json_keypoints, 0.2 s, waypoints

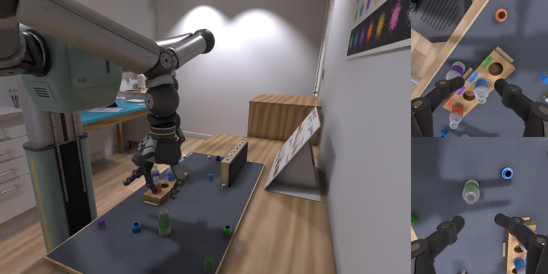R 516 -177 131, -4 2 -100, -100 1 4, 38, tips 0 -29 145, 23 99 132, 0 27 146, -23 99 132. L 378 72 138, -1 -2 -100, 82 57 -2, 38, tips 0 28 145, 23 -103 129, 0 -27 146, -23 -103 129. Base. Camera 815 -634 440, -36 89 -29, 92 38 2
{"right": {"points": [520.3, -179.9, 251.1, 544.6, -177.8, 130.1, 486.7, -177.1, 132.4], "thumb": [0.0, -28.6, 144.7], "index": [23.0, 99.4, 132.0], "middle": [0.0, 27.0, 146.1], "ring": [-23.0, 99.4, 132.0]}, "left": {"points": [379.6, 74.1, 257.7, 401.9, 88.3, 137.2, 354.4, 55.5, 138.3], "thumb": [0.0, 28.5, 144.8], "index": [23.0, -102.6, 129.2], "middle": [0.0, -26.9, 146.4], "ring": [-23.0, -102.6, 129.2]}, "base": [0.0, 0.0, 0.000]}

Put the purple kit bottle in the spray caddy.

{"right": {"points": [529.6, -198.1, 238.1, 554.7, -196.9, 117.1, 495.8, -196.3, 119.3], "index": [23.0, 103.6, 128.0], "middle": [0.0, 26.8, 146.2], "ring": [-23.0, 103.6, 128.0]}, "left": {"points": [369.7, 49.5, 252.0, 389.1, 66.2, 131.3, 345.7, 27.6, 132.9], "thumb": [0.0, 28.4, 144.7], "index": [23.0, -102.3, 129.3], "middle": [0.0, -26.9, 146.3], "ring": [-23.0, -102.3, 129.3]}, "base": [0.0, -0.1, 0.000]}
